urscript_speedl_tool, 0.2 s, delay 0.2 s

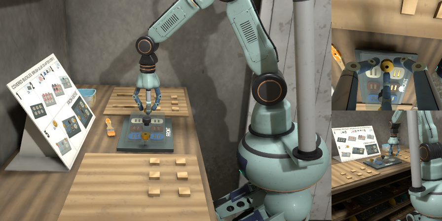R -57 475 1263, 1 100 0, 92 -1 -40, 37, tips 0 -27 147, 23 13 147, -23 13 147. Base. Camera 539, 1 36 93, 100 -3 0

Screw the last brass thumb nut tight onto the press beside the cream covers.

speedl(in_tool([0.000, 0.000, 0.000, 0.00, 0.00, 0.02]), a=5)
rq_move(200)
set_thumb([0.000, 0.030, 0.000])
set_index([-0.026, -0.010, 0.000])
set_middle([0.026, -0.015, 0.000])
set_base([0.000, 0.000, 0.00])
